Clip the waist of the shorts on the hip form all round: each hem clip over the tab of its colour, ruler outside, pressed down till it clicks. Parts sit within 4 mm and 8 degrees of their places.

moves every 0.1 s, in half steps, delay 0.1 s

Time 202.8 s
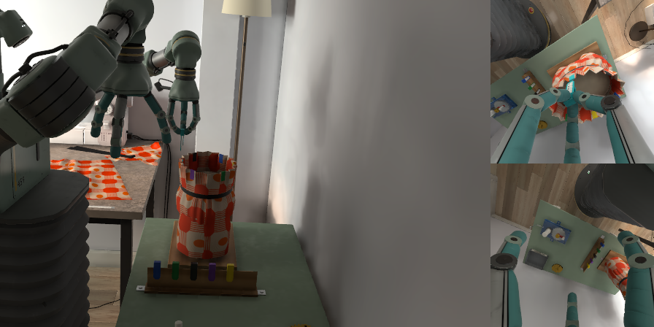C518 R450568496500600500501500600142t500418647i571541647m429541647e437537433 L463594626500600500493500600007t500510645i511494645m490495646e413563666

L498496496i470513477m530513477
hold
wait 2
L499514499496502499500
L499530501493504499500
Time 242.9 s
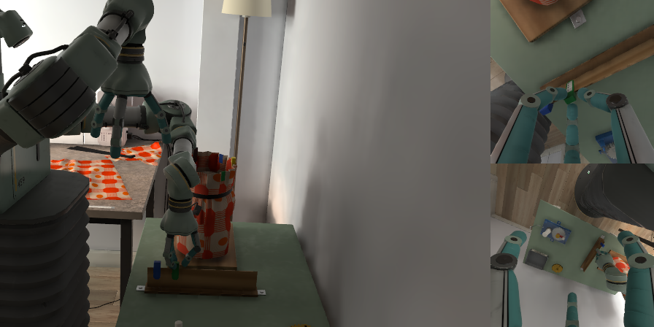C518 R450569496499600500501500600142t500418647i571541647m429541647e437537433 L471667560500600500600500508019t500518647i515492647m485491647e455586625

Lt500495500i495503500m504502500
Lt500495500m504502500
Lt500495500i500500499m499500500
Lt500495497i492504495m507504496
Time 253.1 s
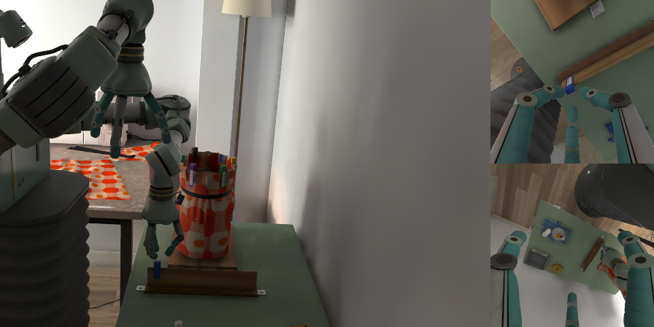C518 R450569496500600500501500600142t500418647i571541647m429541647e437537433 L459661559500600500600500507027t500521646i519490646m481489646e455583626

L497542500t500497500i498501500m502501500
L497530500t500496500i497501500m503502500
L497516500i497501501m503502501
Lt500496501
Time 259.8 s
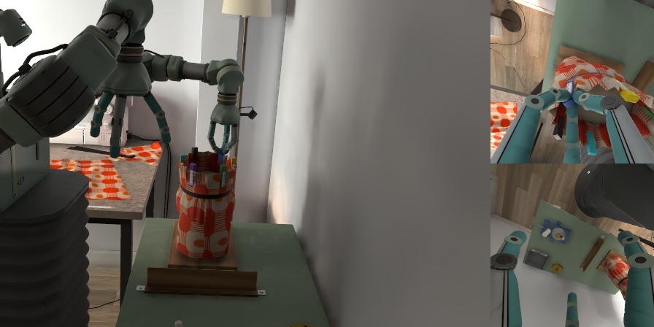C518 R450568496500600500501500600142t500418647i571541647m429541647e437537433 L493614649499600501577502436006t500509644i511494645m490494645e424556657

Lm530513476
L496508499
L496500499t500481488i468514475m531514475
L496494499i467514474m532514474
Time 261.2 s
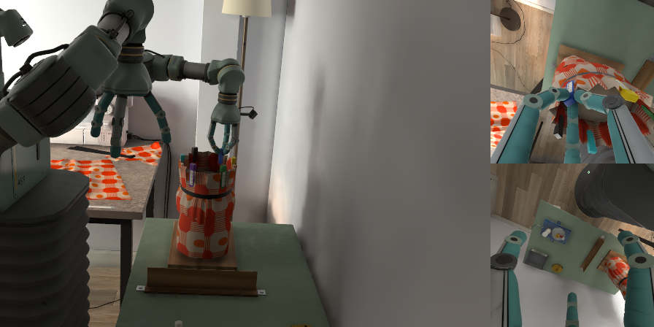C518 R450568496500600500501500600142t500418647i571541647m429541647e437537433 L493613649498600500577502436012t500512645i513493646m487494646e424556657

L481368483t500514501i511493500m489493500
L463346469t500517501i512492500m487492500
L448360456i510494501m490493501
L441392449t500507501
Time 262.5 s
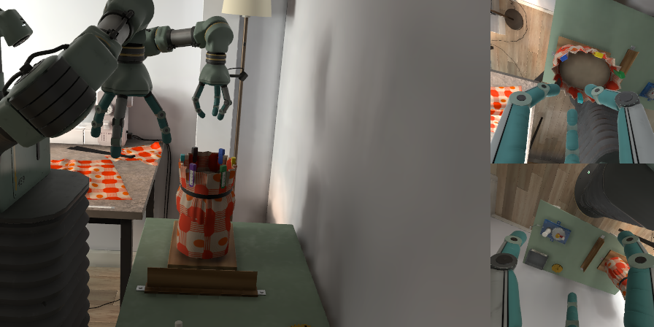C518 R450568496499600500501500600142t500418647i571541647m429541647e437537433 L484583640500600500577500436045t500531647i526485647m474485646e416541655

hold
hold
hold
hold
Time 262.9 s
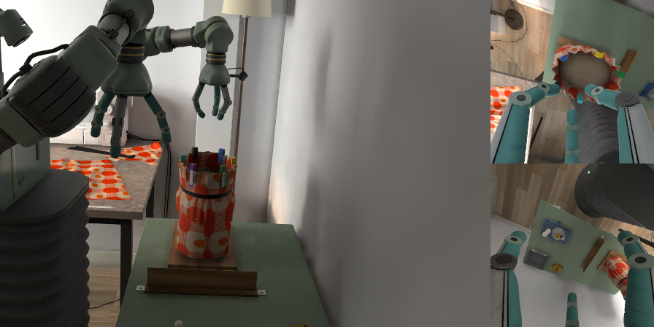C518 R450568496500600500501500600142t500418647i571541647m429541647e437537433 L484583640500600500577500436045t500531647i526485647m474485646e416541655

hold
hold
hold
hold
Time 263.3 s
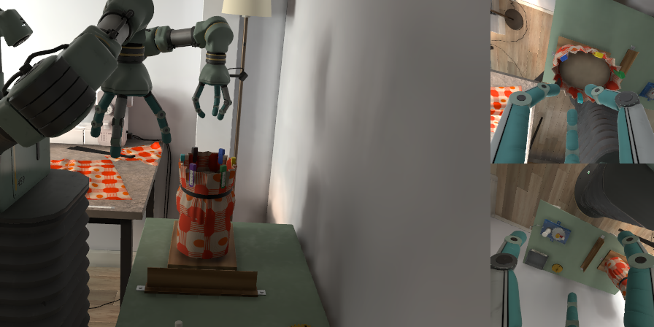C518 R450568496500600500501500600142t500418647i571541647m429541647e437537433 L484583640500600500577500436045t500531647i526485647m474485646e416541655

done
